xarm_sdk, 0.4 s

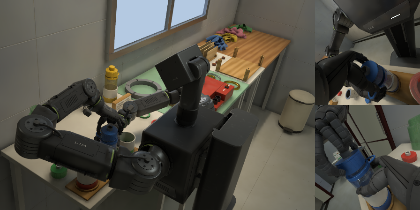R 348 -5 924, -63 71 -31, 74 67 0, 61, tips 13 4 105, 20 77 106, 5 77 105, -8 36 47, -18 35 43. L 343 1 989, 0 0 -100, 70 71 0, 68, tips 13 1 105, 20 -79 105, 5 -79 105, -8 -34 54, -18 -33 48. Base. Camera -254 817 1736, 39 -77 -51, -85 -52 13
right.set_servo_cartesian([347.7, -4.7, 923.6, 180.0, -71.7, 131.9])
right.set_gripper_position(643)
right.move_thumb(13.2, 3.8, 104.7)
right.move_index(20.0, 77.5, 105.6)
right.move_middle(5.3, 77.1, 105.2)
right.move_ring(-8.1, 36.2, 46.9)
right.move_little(-18.4, 34.8, 43.1)
left.set_servo_cartesian([343.4, 1.5, 989.5, 179.8, -0.2, 135.3])
left.set_gripper_position(714)
left.move_thumb(12.8, 1.1, 104.6)
left.move_index(20.4, -79.3, 105.4)
left.move_middle(5.1, -79.2, 105.3)
left.move_ring(-8.1, -33.7, 53.5)
left.move_little(-17.7, -32.6, 48.0)
base.move(0.0, 0.0, 0.0)

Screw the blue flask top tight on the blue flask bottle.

right.set_servo_cartesian([347.5, -4.4, 923.6, 179.9, -71.8, 131.9])
right.set_gripper_position(488)
right.move_thumb(14.9, 34.9, 99.7)
right.move_index(19.3, 60.5, 105.5)
right.move_middle(5.2, 62.6, 103.5)
right.move_ring(-8.2, 36.4, 46.8)
right.move_little(-18.1, 34.8, 43.2)
left.set_servo_cartesian([343.9, 2.0, 989.8, 179.7, 0.2, 178.6])
left.set_gripper_position(715)
left.move_thumb(12.7, 0.7, 104.6)
left.move_index(19.6, -79.4, 105.4)
left.move_ring(-8.1, -34.2, 55.2)
left.move_little(-17.3, -32.5, 48.9)
